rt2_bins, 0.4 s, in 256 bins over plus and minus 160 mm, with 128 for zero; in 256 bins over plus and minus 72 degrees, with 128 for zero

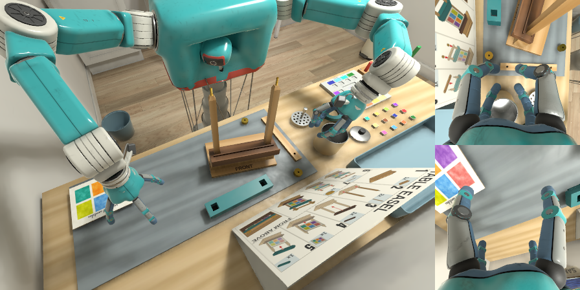R 532 -412 137, 6 -2 -100, 92 39 5, 126, tips 0 -73 123, 73 0 123, 0 73 123, -73 0 123. L 532 138 163, -4 -51 -86, -60 -68 43, 39, tips 0 26 123, 26 0 123, 0 -26 123, -26 0 123. Base. Camera 772 -273 646, -52 19 -83, 37 93 -2

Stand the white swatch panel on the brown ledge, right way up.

0 81 64 101 128 132 121 0 128 128 128 128 128 128 128 128 128 128 128 128 128 128 128 128 128 128 176 128 128 128 128 128 128 128 128 128 128 128 128 128 128 128
